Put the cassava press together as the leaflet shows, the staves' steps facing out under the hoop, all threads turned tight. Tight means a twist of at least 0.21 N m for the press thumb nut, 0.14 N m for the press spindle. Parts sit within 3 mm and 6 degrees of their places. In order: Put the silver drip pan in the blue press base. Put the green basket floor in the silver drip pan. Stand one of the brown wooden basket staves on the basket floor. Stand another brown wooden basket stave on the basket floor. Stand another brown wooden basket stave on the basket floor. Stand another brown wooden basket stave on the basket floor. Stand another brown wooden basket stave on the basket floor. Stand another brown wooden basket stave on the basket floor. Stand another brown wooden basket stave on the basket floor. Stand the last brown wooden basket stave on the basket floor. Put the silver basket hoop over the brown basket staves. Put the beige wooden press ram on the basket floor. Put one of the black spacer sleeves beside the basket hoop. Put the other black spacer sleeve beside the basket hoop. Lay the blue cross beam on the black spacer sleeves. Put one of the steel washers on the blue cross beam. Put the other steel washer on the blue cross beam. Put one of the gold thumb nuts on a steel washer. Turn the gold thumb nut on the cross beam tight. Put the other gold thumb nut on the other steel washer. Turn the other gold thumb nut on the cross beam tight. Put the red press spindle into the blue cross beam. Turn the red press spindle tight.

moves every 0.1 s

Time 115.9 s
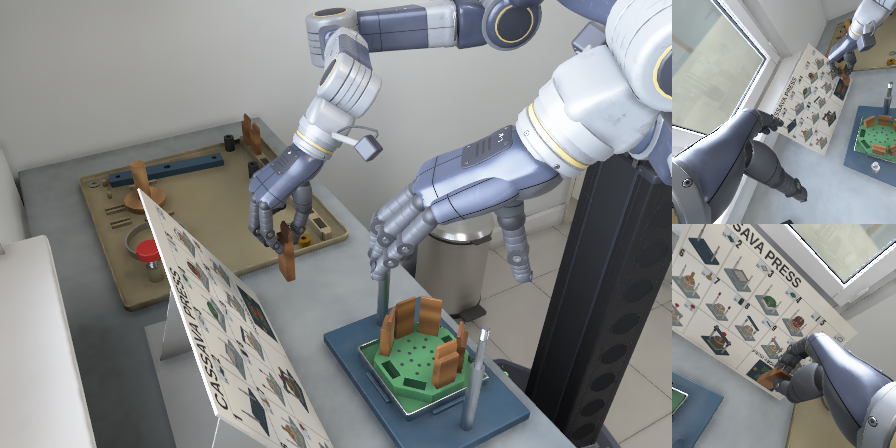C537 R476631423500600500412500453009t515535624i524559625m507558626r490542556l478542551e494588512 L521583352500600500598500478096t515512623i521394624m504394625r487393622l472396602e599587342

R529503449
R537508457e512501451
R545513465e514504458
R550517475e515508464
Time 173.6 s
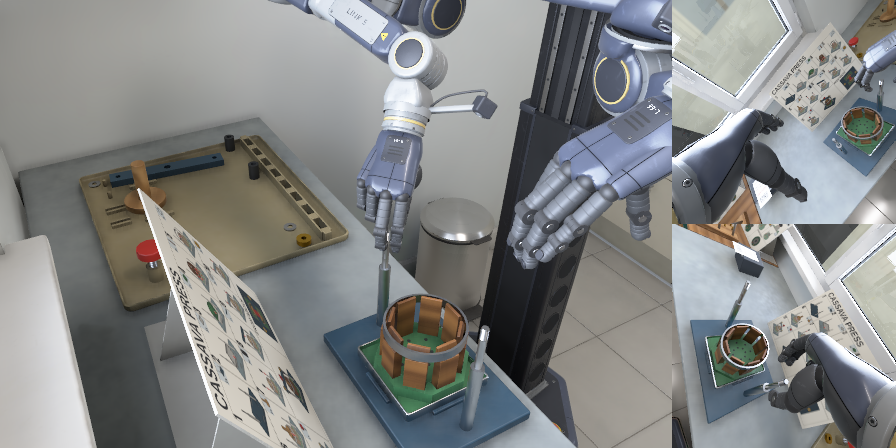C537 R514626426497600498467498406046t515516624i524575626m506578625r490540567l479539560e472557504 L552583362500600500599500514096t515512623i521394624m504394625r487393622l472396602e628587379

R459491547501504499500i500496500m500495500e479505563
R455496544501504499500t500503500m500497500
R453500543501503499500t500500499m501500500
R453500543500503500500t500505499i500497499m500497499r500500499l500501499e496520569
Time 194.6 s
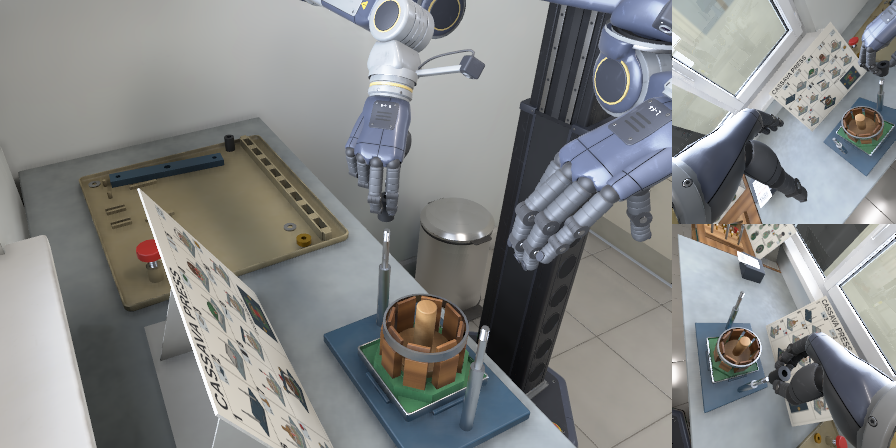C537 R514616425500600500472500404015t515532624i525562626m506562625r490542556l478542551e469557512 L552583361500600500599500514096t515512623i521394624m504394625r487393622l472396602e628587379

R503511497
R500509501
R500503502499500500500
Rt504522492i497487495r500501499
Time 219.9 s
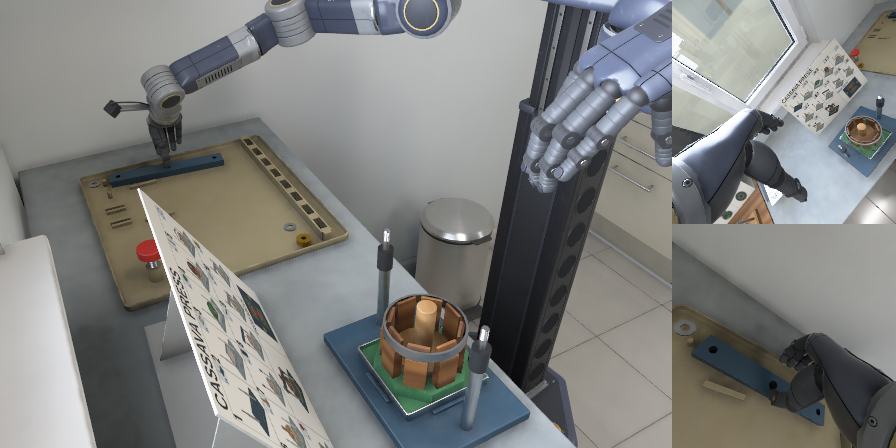C537 R395669552500600500461500592046t515517624i521577626m504578625r488578622l473580609e472596565 L552563362500600500599500514096t515512623i521394624m504394625r487393622l472396602e627568380

hold
hold
R500499501504500502500
R500498503508500503500
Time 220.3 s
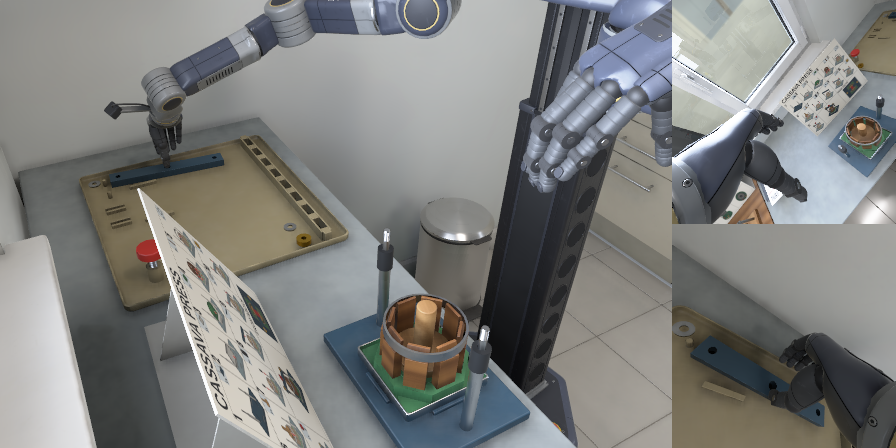C537 R395669552498600504461495592046t515517624i521577626m504578625r488578622l473580609e471596565 L552563362500600500599500514096t515512623i521394624m504394625r487393622l472396602e627568380

R500497503513500505500
R500496504516500507500
R500498504515500506500
R500501504511500505500
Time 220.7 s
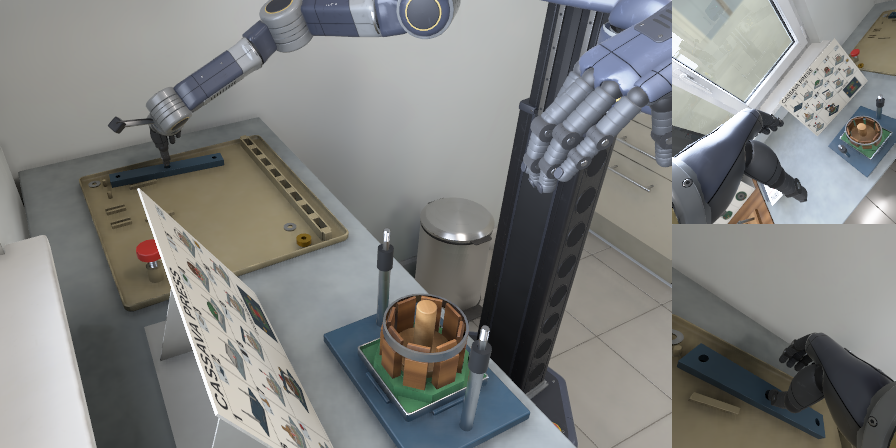C537 R394668554490596525463473589046t515517624i521577626m504578625r488578622l473580609e470596560 L552563362500600500599500514096t515512623i521394624m504394625r487393622l472396602e627568380

R500506502506500503500
R501509502
R500506504
R499502506
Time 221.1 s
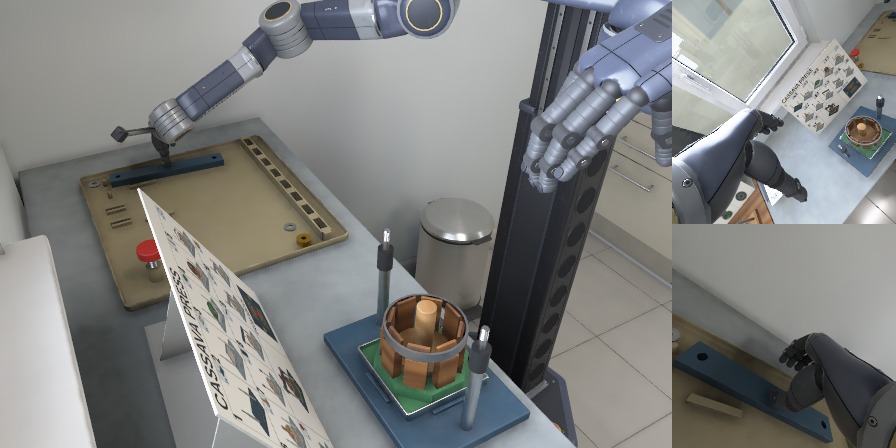C537 R394671556488595529463469588046t515517624i521577626m504578625r488578622l473580609e470599558 L552563362500600500599500514096t515512623i521394624m504394625r487393622l472396602e627568380

R498500507e499497499
R498499507
R499493504t500501500 L501499501
R500489501499500499500
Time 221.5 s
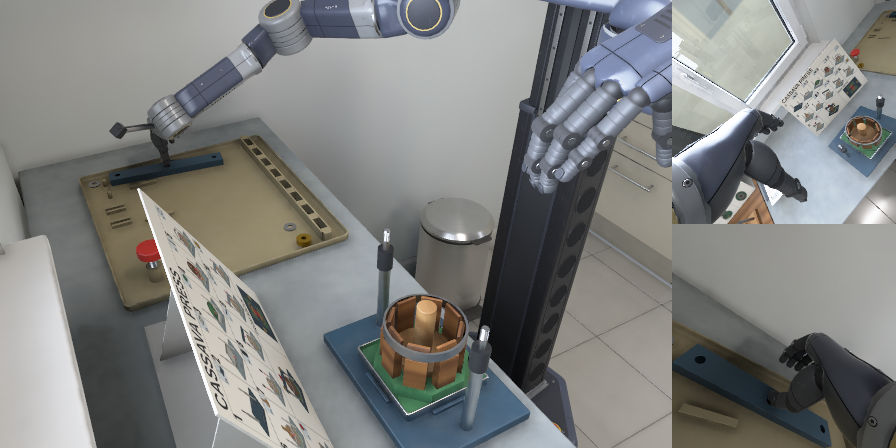C537 R393669558488595528463469588047t515516624i521577626m504578625r488578622l473580609e469597559 L552563362500600500599500514096t515512623i521394624m504394625r487393622l472396602e627568380

R502492498495500498500t500501500
R504497494490500496500
R506500491486500494500
R506502490484500494500
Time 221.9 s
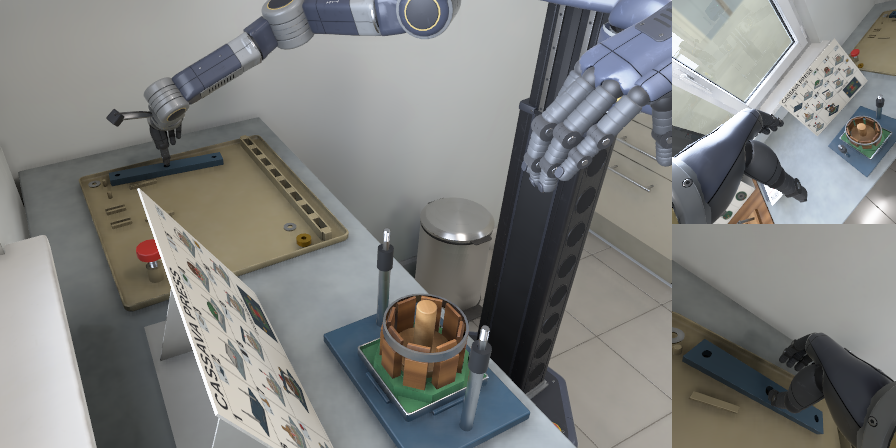C537 R395668554495599512462487591046t515516624i521577626m504578625r488578622l473580609e470596563 L552563362500600500599500514096t515512623i521394624m504394625r487393622l472396602e627568380

R505502491486500495500
R504502494490500496500
R502501497
hold
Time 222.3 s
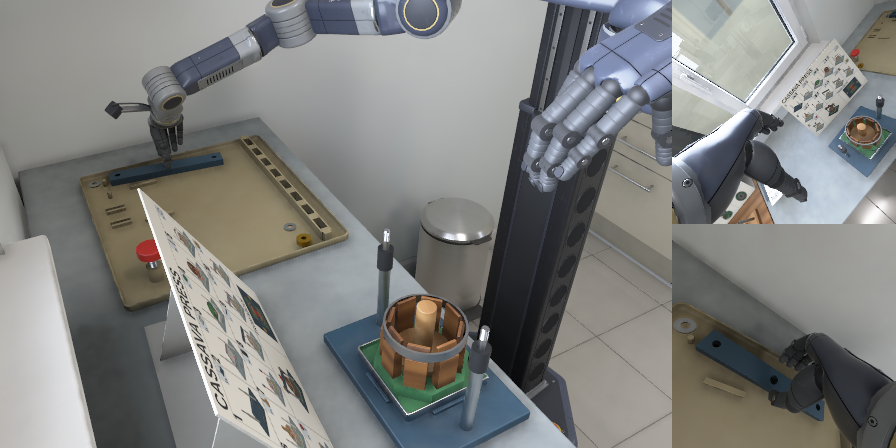C537 R396669551500600500461500592046t515516624i521577626m504578625r488578622l473580609e472596565 L552563362500600500599500514096t515512623i521394624m504394625r487393622l472396602e627568380

hold
hold
hold
R502504499499500500500
R502510497499501500500t500504500i500495500m500496500r500496500l500496500
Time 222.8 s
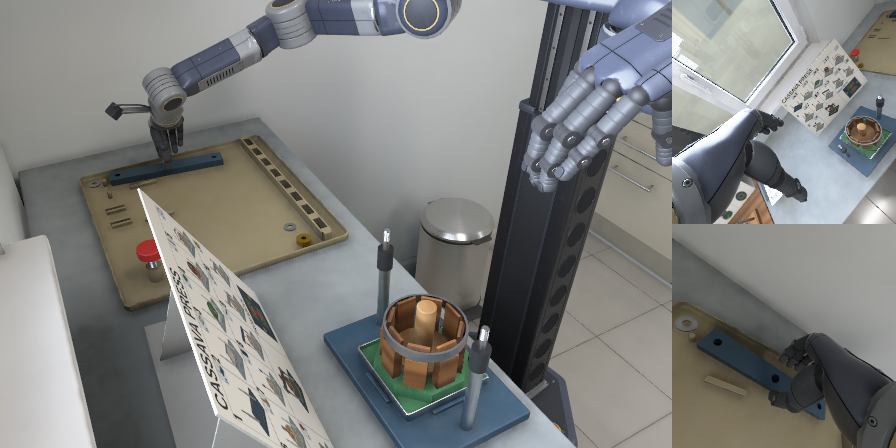C537 R396671551500600500461500592046t515516624i521577626m504578625r488578622l473580609e472597565 L552563362500600500599500514096t515512623i521394624m504394625r487393622l472396602e627568380

R502512498t500505500m500495500r500495500l500495500e496503492
R501511499t500505500i500494500m500495500r500495500l500495500e497503493
R501506500500500500500t500504500i500494500m500495500r500495500l500495500
Rt500504500i500499500m500495500r500495500l500495500
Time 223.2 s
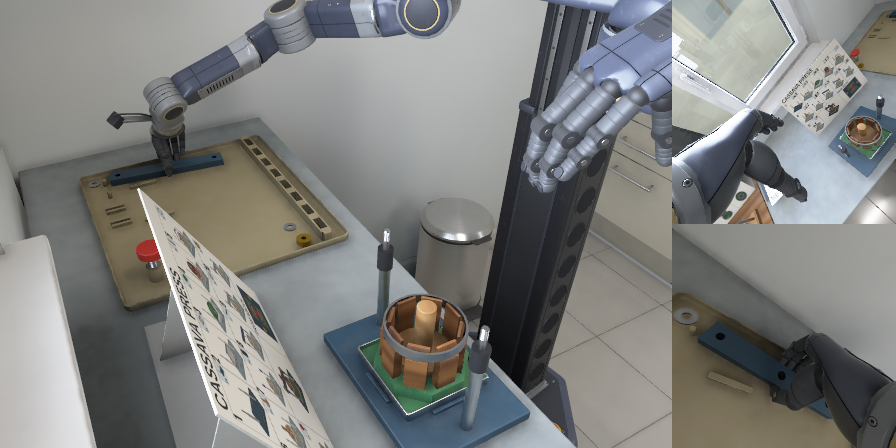C537 R396675550500600500462500593034t515522625i521571626m504571625r488571622l473573609e471598563 L552563362500600500599500514096t515512623i521394624m504394625r487393622l472396602e627568380

Rt500504500m501500500r500495500l500495500
Rt500504499i500496499m500499499r500499500l500494500
R501500500t500511497i500491498m500497498r500498499
Rt501518495i499488497m500494498r500497499
